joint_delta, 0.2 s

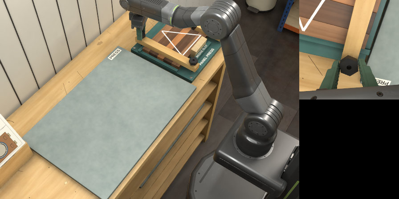R joints -1 41 55 0 85 162, 659 -51 88, 0 0 -100, -33 94 0, 35. Torso joints 306. Base. Camera -26 854 1175, 34 -48 -81, -82 -58 0

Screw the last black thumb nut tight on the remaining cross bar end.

R499501501500499482515 B500500500
